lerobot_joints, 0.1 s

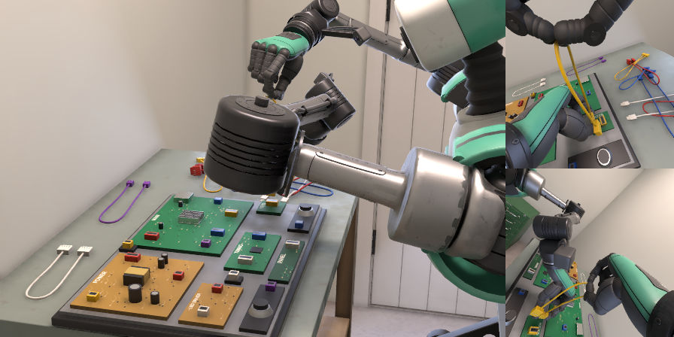R joints 101 83 -57 118 139 -59 -47, 466 -174 221, 24 42 -88, 15 87 46, 0, tips 17 41 107, 19 54 108, 6 45 63, -10 43 56, -22 42 50. L joints 122 8 -93 111 59 -79 121, 464 -169 69, 5 -37 -93, -100 -9 -1, 8, tips 15 -28 124, 17 -58 126, 6 -44 67, -10 -40 59, -21 -40 53. Torso joints 107. Base. Camera 177 1005 514, 25 -91 -32, -97 -26 0
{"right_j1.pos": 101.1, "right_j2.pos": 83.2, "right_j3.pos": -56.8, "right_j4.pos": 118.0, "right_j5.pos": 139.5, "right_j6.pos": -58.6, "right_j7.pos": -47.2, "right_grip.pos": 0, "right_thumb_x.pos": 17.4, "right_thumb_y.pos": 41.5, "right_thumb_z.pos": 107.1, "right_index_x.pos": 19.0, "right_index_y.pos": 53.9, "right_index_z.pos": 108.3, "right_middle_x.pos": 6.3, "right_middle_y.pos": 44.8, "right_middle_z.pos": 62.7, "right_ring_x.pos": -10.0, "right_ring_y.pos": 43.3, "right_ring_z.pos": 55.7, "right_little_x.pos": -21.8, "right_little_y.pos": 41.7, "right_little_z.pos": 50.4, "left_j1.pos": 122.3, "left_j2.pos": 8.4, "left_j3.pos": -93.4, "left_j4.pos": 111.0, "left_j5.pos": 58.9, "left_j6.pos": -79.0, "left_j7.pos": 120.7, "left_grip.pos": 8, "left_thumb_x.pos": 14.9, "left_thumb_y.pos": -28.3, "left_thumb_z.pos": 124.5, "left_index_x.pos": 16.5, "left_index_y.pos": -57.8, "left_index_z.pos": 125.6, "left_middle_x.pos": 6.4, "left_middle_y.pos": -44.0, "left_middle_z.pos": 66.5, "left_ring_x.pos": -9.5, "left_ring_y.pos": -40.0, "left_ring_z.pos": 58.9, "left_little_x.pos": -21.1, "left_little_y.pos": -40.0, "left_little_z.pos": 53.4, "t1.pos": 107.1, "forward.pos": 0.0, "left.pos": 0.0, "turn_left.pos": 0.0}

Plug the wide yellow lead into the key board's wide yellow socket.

{"right_j1.pos": 100.5, "right_j2.pos": 84.1, "right_j3.pos": -56.7, "right_j4.pos": 117.4, "right_j5.pos": 140.5, "right_j6.pos": -59.2, "right_j7.pos": -48.8, "right_grip.pos": 0, "right_thumb_x.pos": 19.2, "right_thumb_y.pos": 49.7, "right_thumb_z.pos": 101.8, "right_index_x.pos": 20.7, "right_index_y.pos": 46.5, "right_index_z.pos": 104.0, "right_middle_x.pos": 6.3, "right_middle_y.pos": 44.8, "right_middle_z.pos": 62.7, "right_ring_x.pos": -10.1, "right_ring_y.pos": 43.5, "right_ring_z.pos": 55.6, "right_little_x.pos": -21.1, "right_little_y.pos": 41.0, "right_little_z.pos": 51.1, "left_j1.pos": 121.9, "left_j2.pos": 7.1, "left_j3.pos": -93.6, "left_j4.pos": 109.7, "left_j5.pos": 58.4, "left_j6.pos": -78.8, "left_j7.pos": 120.9, "left_grip.pos": 0, "left_thumb_x.pos": 16.0, "left_thumb_y.pos": -43.5, "left_thumb_z.pos": 120.0, "left_index_x.pos": 18.7, "left_index_y.pos": -43.1, "left_index_z.pos": 119.9, "left_middle_x.pos": 6.4, "left_middle_y.pos": -44.0, "left_middle_z.pos": 63.9, "left_ring_x.pos": -9.6, "left_ring_y.pos": -40.7, "left_ring_z.pos": 57.6, "left_little_x.pos": -21.0, "left_little_y.pos": -40.8, "left_little_z.pos": 51.6, "t1.pos": 107.1, "forward.pos": 0.1, "left.pos": 0.1, "turn_left.pos": 0.0}
